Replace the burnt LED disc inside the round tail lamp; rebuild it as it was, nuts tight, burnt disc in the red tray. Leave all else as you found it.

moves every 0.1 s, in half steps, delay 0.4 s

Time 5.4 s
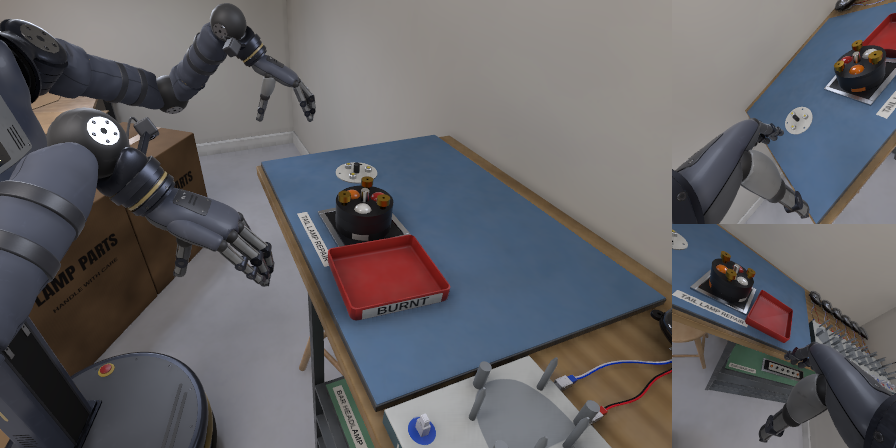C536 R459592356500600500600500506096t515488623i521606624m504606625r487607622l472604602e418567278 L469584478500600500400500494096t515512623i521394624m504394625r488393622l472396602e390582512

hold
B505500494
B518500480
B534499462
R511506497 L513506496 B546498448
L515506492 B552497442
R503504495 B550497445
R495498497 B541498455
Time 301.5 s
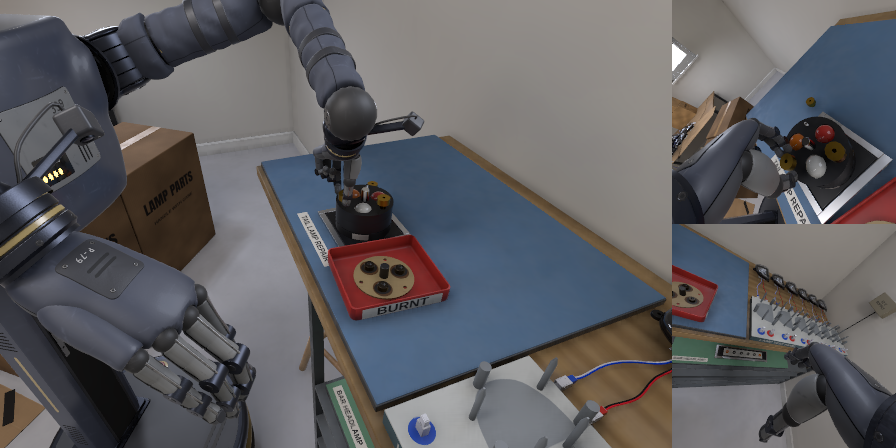C536 R465571304500600500598500482096t515488623i521606624m504606625r487607622l472604602e395553249 L503597414499600500520500402027t515474624i524432626m506432625r490460566l479461559e475518453

hold
L500500500
hold
hold
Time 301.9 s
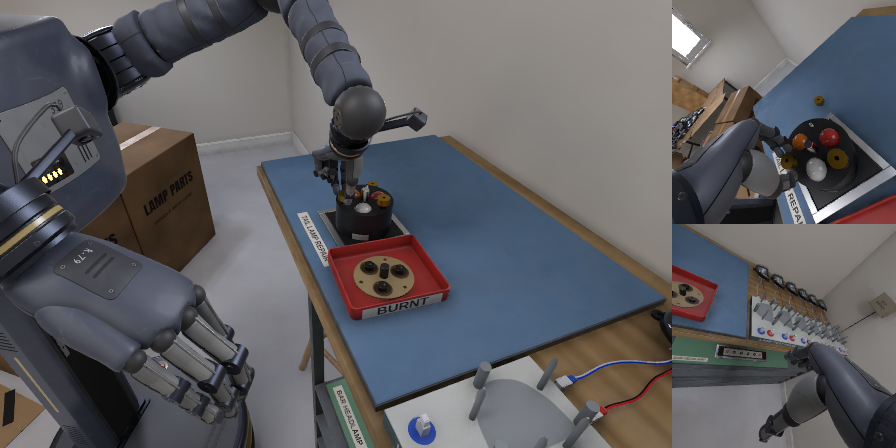C536 R465571304500600500598500482096t515488623i521606624m504606625r487607622l472604602e395554249 L503596414500600500528500404027t515474624i524432626m506432625r490460566l479461559e474514449

L500502500
hold
L500500500
Lt500496500i500505500m500504500
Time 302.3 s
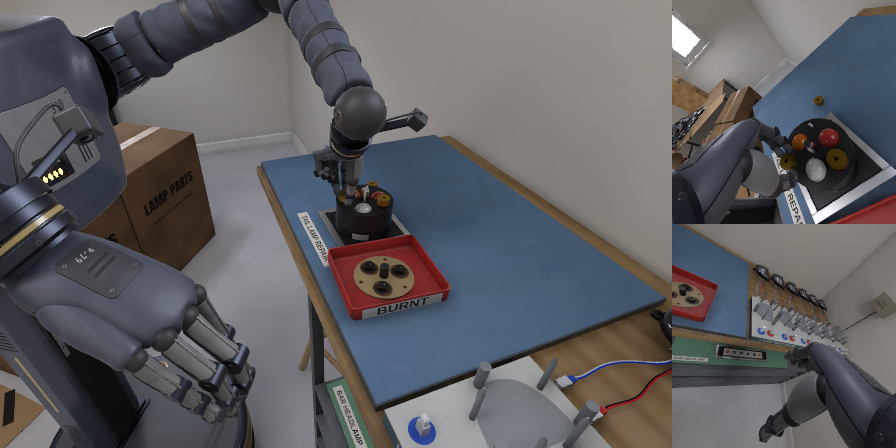C536 R465571304500600500598500482096t515488623i521606624m504606625r487607622l472604602e395554249 L503597414500600500528500404027t515474624i524432626m506432625r490460566l479461559e474514449

Lt500495500i500506500m500505500
L500500500500502500500i500506500m500505500
Lt500496500i500501500m500505500
L500500500498502499500t500497499i499503499m500502499
L500500500500502500500t501491497i499506498m500504498r500500498l500500498
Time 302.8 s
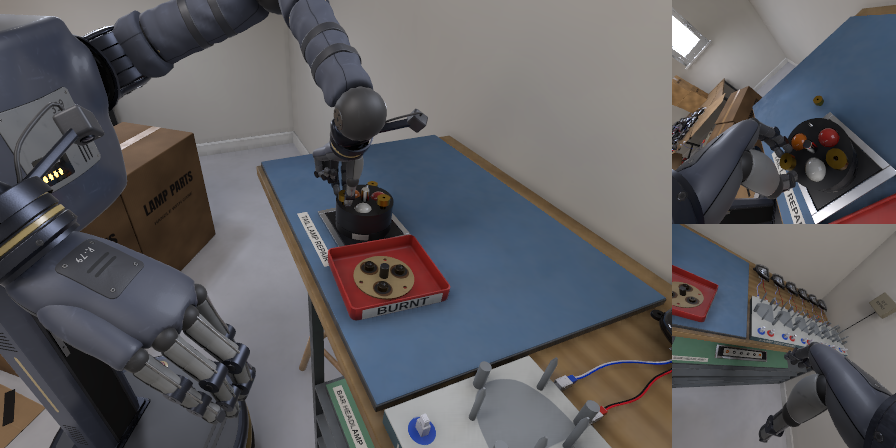C536 R465571304500600500598500482096t515488623i521606624m504606625r487607622l472604602e395554249 L503597414500600500528500404025t515474624i524434626m506433625r490460566l479461559e474514449

L500500500500506500500t501486495i498509497m499507496r500500497
L500500500500518500500t501489497i499507498m500505498l501500497
L500498500500534500500t500489497m500506498r500500497e494484503
L498498499500564500500i499507498r500500497l501499497
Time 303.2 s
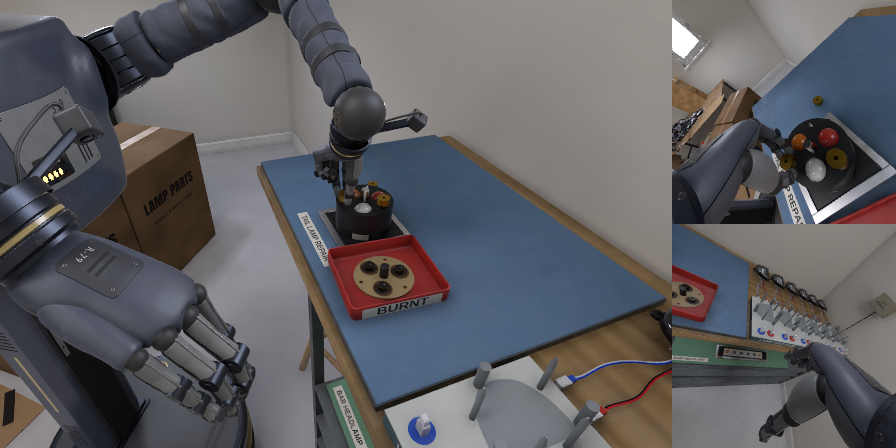C536 R465571304500600500598500482096t515488623i521606624m504606625r487607622l472604602e395554249 L503597414500600500527500404019t515471625i524437626m506437626r490460566l479461559e474514449

L498500499500594500500t500488497
L498500499500606500500r499500497l500500498e485494560
L499500502498608499500t501486496i499508498m499507497l500500498e485518585
L499500502498608499500t501484495i498509497m499508497r500499497l500500498
